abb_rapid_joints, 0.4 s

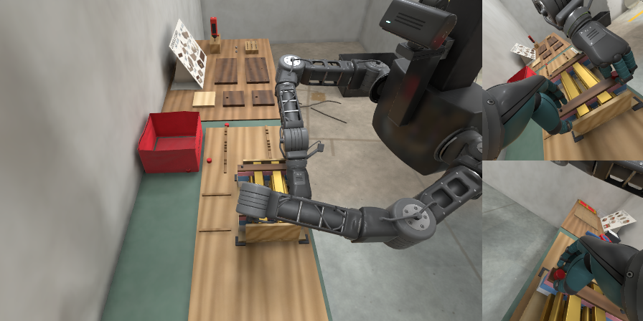R joints 96 21 -99 97 99 -45 1, 473 108 923, -6 4 -100, 27 96 2, 28, tips 15 23 124, 24 67 125, 6 67 125, -10 42 58. L joints 86 22 -73 51 114 -90 -74, 635 115 968, 0 0 -100, 24 97 -1, 36, tips 15 -21 124, 24 -72 125, 6 -73 126, -10 -41 66. Torso joints 252. Base. Camera 811 600 1698, -19 -68 -70, -96 28 -1
T_ROB_R: MoveAbsJ [96.3,20.6,-98.7,96.8,98.5,-44.7,0.6], vmax, fine, tool0;
T_ROB_R: g_MoveTo 28.4;
T_ROB_R: Set_thumb [14.9,23.5,124.2];
T_ROB_R: Set_index [24.2,66.9,125.3];
T_ROB_R: Set_middle [5.8,67.0,124.8];
T_ROB_R: Set_ring [-10.3,41.7,57.7];
T_ROB_L: MoveAbsJ [86.1,22.3,-73.3,50.7,113.7,-89.9,-74.1], vmax, fine, tool0;
T_ROB_L: g_MoveTo 36.3;
T_ROB_L: Set_thumb [14.8,-21.2,124.3];
T_ROB_L: Set_index [24.1,-72.4,125.4];
T_ROB_L: Set_middle [6.3,-72.7,125.6];
T_ROB_L: Set_ring [-9.9,-40.7,65.6];
Set_torso [251.5];
Set_base [0.0,0.0,0.0];

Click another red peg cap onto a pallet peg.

T_ROB_R: MoveAbsJ [97.0,20.7,-97.7,96.8,99.3,-45.9,0.6], vmax, fine, tool0;
T_ROB_R: g_MoveTo 32.2;
T_ROB_R: Set_thumb [14.9,22.7,124.2];
T_ROB_R: Set_index [24.3,70.8,125.5];
T_ROB_R: Set_middle [5.8,70.4,125.0];
T_ROB_R: Set_ring [-10.3,40.4,65.0];
T_ROB_L: MoveAbsJ [86.1,22.2,-73.3,50.6,113.7,-89.9,-74.1], vmax, fine, tool0;
T_ROB_L: g_MoveTo 36.2;
T_ROB_L: Set_thumb [14.7,-20.6,124.3];
T_ROB_L: Set_index [24.0,-72.5,125.4];
T_ROB_L: Set_middle [6.3,-72.5,125.5];
T_ROB_L: Set_ring [-10.0,-41.0,65.5];
